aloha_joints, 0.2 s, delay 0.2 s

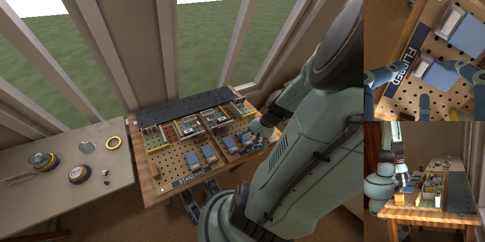R joints 57 3 135 18 35 -67, 163 -267 57, 2 -1 -100, 100 -7 2, 69, tips 0 -42 147, 37 21 147, -37 22 147. Torso joints 160. Base. Camera 48 177 604, 54 -27 -80, -44 -90 0
[0.994, 0.058, 2.364, 0.310, 0.614, -1.167, 0.48, 0.000, -0.042, 0.147, 0.037, 0.021, 0.147, -0.037, 0.022, 0.147, 0.160, 0.000, 0.000, 0.000]

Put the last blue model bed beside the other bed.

[1.039, -0.108, 2.259, 0.235, 0.887, -1.105, 0.48, 0.000, -0.041, 0.147, 0.037, 0.021, 0.147, -0.036, 0.021, 0.147, 0.160, 0.000, 0.000, 0.000]
